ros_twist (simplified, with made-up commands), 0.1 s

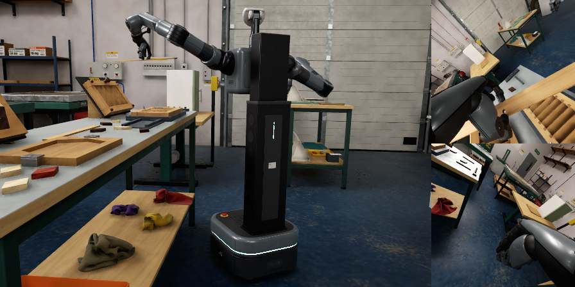R 397 -483 995, 1 1 -100, 87 49 1, 0, tips 17 41 123, 24 52 125, 6 50 124, -13 41 61. L 373 539 1174, 1 0 -100, -79 61 -1, 15, tips 17 -24 108, 26 -67 109, 6 -45 63, -14 -42 56. Base. Camera -1735 1073 1051, 89 -42 -17, -42 -91 2

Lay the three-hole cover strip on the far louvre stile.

right_twist: {linear: {x: 0.000, y: 0.000, z: 0.000}, angular: {x: 0.00, y: 0.00, z: 0.00}}
right_gripper: {position: 0.000}
right_thumb: {thumb_x: 0.000, thumb_y: 0.000, thumb_z: 0.000}
right_index: {index_x: 0.000, index_y: 0.000, index_z: 0.000}
right_middle: {middle_x: 0.000, middle_y: 0.000, middle_z: 0.000}
right_ring: {ring_x: 0.000, ring_y: 0.000, ring_z: 0.000}
left_twist: {linear: {x: -0.016, y: 0.004, z: -0.077}, angular: {x: 0.00, y: 0.00, z: -0.44}}
left_gripper: {position: 0.000}
left_thumb: {thumb_x: 0.000, thumb_y: 0.000, thumb_z: 0.000}
left_index: {index_x: 0.000, index_y: 0.000, index_z: 0.000}
left_middle: {middle_x: 0.000, middle_y: 0.000, middle_z: 0.000}
left_ring: {ring_x: 0.000, ring_y: 0.000, ring_z: 0.000}
cmd_vel: {linear: {x: 0.000, y: 0.000}, angular: {z: 0.00}}
